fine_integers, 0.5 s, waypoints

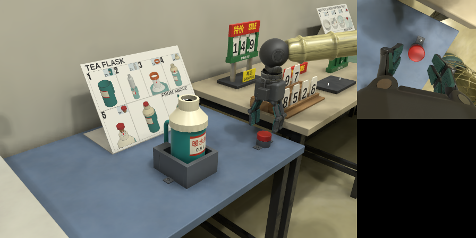R 554 -493 82, -1 0 -100, -98 18 1, 71. Camera 270 486 546, 49 -77 -42, -84 -54 0
55435,-49268,8211,20158,-24062,-105,7119

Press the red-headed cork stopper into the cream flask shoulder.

55431,-49161,4987,20174,-24083,-120,7119
